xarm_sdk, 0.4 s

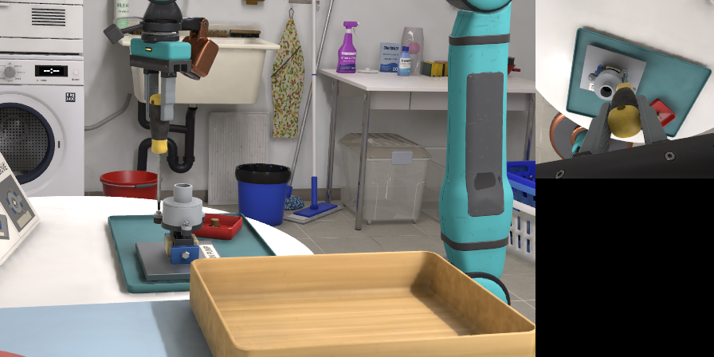R 635 -72 982, -1 0 -100, 47 -88 0, 31. Camera 874 1430 1217, -27 -94 -22, -96 27 5
arm.set_servo_cartesian([635.5, -71.6, 982.4, -179.9, 0.4, 28.3])
arm.set_gripper_position(240)

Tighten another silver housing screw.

arm.set_servo_cartesian([634.7, -70.4, 983.5, -179.6, 0.3, 86.4])
arm.set_gripper_position(177)
